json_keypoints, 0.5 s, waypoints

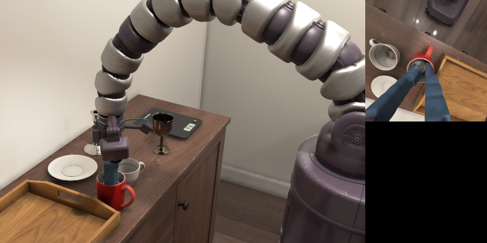R 621 -9 891, 0 0 -100, -57 82 0, 15. Camera 19 954 1657, 35 -82 -45, -91 -42 6
{"arm": {"points": [620.9, -9.2, 1010.8, 631.4, -23.6, 890.8, 611.5, 5.1, 890.7]}}

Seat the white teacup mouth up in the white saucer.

{"arm": {"points": [620.7, -9.2, 1057.8, 630.7, -24.1, 937.9, 610.8, 4.6, 937.7]}}
